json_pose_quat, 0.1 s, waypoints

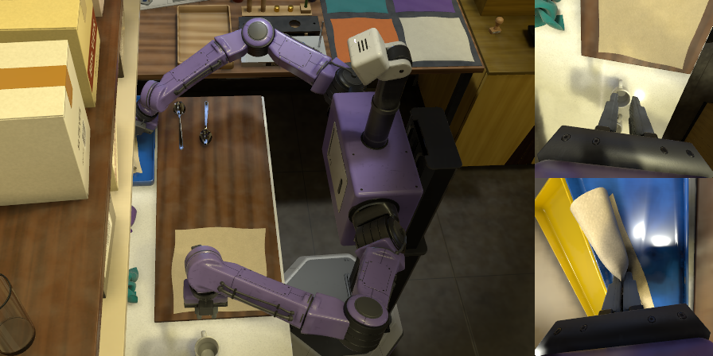R 702 -289 18, 49 -4 -87, -87 8 -49, 7. L 490 358 153, 0 0 -100, -100 4 0, 22. Base. Camera 494 979 1540, -11 -58 -81, -99 10 6
{"right": {"position": [0.702, -0.289, 0.018], "rotation": [0.173, -0.654, 0.712, -0.187], "gripper": 0.007}, "left": {"position": [0.490, 0.358, 0.153], "rotation": [0.002, -0.694, 0.720, 0.000], "gripper": 0.022}, "base": [0.000, 0.000, 0.000]}

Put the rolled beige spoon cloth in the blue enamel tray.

{"right": {"position": [0.702, -0.288, 0.019], "rotation": [0.163, -0.650, 0.720, -0.180]}, "left": {"position": [0.489, 0.357, 0.153]}, "base": [0.000, 0.000, -0.001]}
